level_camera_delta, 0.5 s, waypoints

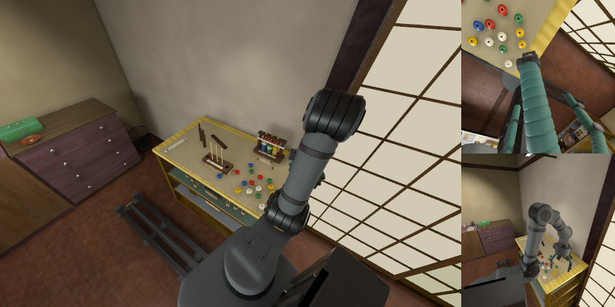R 296 623 443, 0 100 0, 76 0 65, 128. Base. Camera 867, 0 70 71, 100 0 0

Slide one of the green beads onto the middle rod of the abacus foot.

R499500499500500500500 B645535361
